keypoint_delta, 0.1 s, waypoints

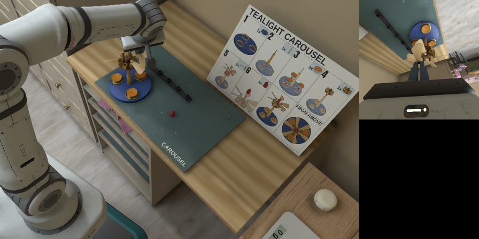R -73 713 676, -15 90 41, -94 0 -34, 5. Camera 938, 6 85 52, 100 -7 0

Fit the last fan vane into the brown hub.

R441501501545501492552501514
